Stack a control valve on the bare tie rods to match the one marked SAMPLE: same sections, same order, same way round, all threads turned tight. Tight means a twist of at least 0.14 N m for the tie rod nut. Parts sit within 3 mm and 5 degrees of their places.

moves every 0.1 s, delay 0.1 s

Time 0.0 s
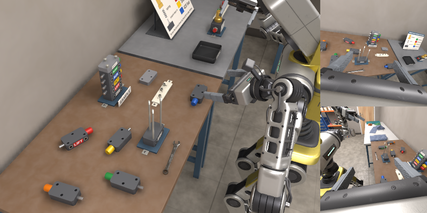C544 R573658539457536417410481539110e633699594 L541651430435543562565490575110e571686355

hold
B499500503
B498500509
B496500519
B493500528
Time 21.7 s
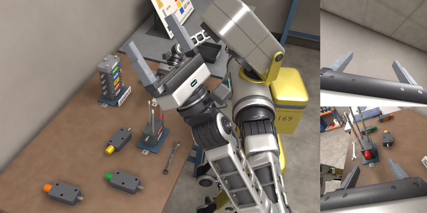C544 R501724498467554423408500539079e579682580 L494573372447426543558505581110e562668321

Re500500500 L484578548473512484500e498516500
L484587544472511480500e498515501
L484588533474507478500e498515501
L488586523476504477500
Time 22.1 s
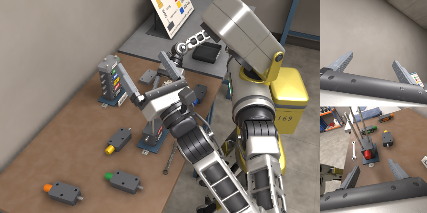C544 R501724498467554423408500539079e579682580 L487606393446463576576518563110e561674321

L490584514478501476500
L492581507479498477500e501510501
L495576500480496478500e501510501
L497569495481494479500e499511501
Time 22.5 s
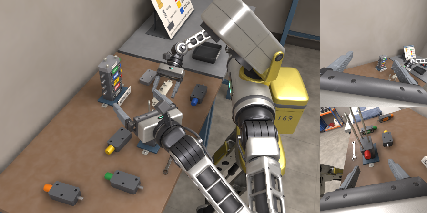C544 R501724498467554423408500539079e579682580 L482644400443510582582509556110e562681322

L499563491483493481500
L500555488485491483500
L501549486486491485500e501506501
L502541485488491487500e499508502
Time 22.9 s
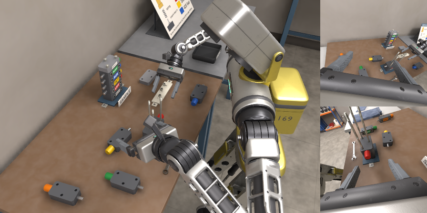C544 R501724498467554423408500539079e579682580 L482673397443546568577501564110e562685322

L502534486490491489500e500506501
L502528487491492491500e499504501
L502522489492493493500
L502516491494495495500
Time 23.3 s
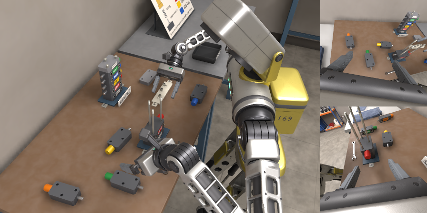C544 R501724498467554423408500539079e579682580 L483689391445566552568499574110e562688323

L502512493496496496500
L501507496
L501503498499499499500
hold
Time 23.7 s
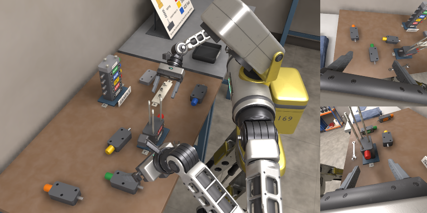C544 R501724498467554423408500539079e579682580 L483694387446572544563500578110e562689323

hold
L494506493501495501469
L488514484501489503500
L481523473502482504500
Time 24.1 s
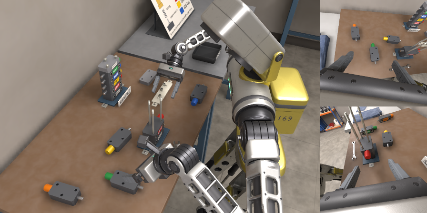C544 R501724498467554422408500539079e579682580 L482695386444572542560500580092e563690324

L474529465503476504500
L470532462502473503500
L467532464500472502500e497509504
L465530472500473500500
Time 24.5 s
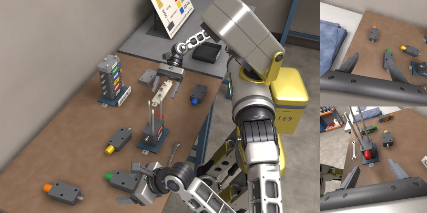C544 R501724498467554423408500539079e579682580 L472707372430567523530499595079e568701327

L464526478500475498500
L467520484500478496500e461508510
L470514493500482494500e456522521
L470511500500484493500e454521526
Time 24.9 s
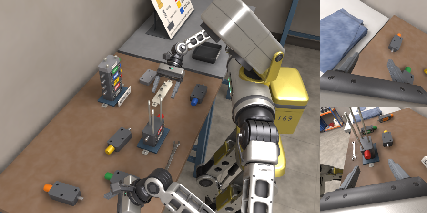C544 R501724498467554423408500539079e579682580 L457719361428570496493499600079e556702329

L468510505501484492500
L462509515503484489500
L459507526505483486500
L465505539506483485500e437482547
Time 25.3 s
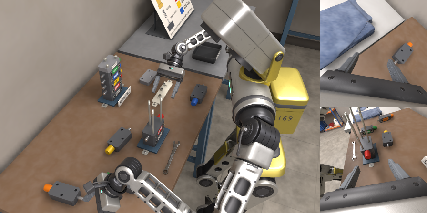C544 R501724498467554423408500539079e579682580 L442724364442579481469499595079e532710343

L475504548507483485500e447468540
L487503553508484486500e458467537
L497504557508485488500e469471535
L506504558508487490500e477477531
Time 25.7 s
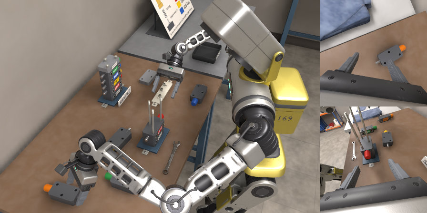C544 R501724498467554423408500539079e579682580 L430726384467592479445500584079e508699363

L512504558508488491500e484485530
L517504557507489493500e488492529
L520504556506490494500e492498529
L522504556507491494500e494498527
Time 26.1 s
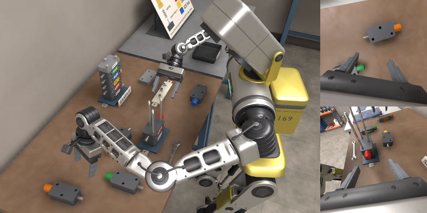C544 R501724498467554423408500539079e579682580 L435728410484597484430500572079e500691377

L524504555507491494500e496499525
L526504554506492495500e497500524
L527504553505492496500e498500524
L527503551506492496500e498498522
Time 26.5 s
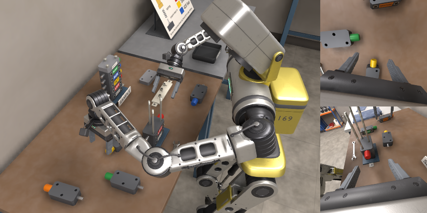C544 R501724498467554423408500539079e579682580 L445730435494599492421500561079e498691388

L525503547505493496500e500498521
L519502536504495497500
L512501524503497499500
L506501511
